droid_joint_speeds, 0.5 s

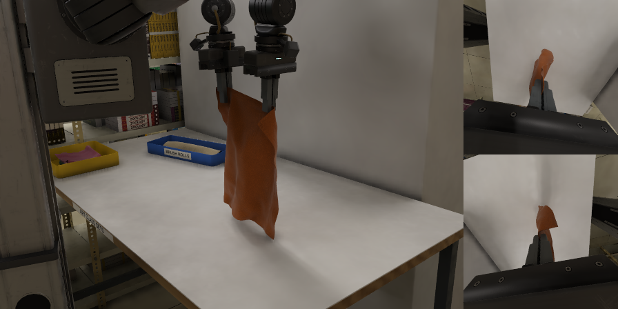R joints 117 5 -112 117 -56 15 94, 407 -24 322, -2 7 -100, -95 -31 0, 2. L joints 122 17 -117 140 -53 6 136, 357 130 322, 2 -6 -100, 95 31 0, 2. Torso joints 859. Base. Camera 22 -938 514, 29 91 -29, 95 -32 -4

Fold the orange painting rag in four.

[0.00, 0.00, 0.00, 0.00, 0.00, 0.00, 0.00, 1.00, 0.00, 0.00, 0.00, 0.00, 0.00, 0.00, 0.00, 1.00, 0.000, 0.000, 0.000, 0.000]
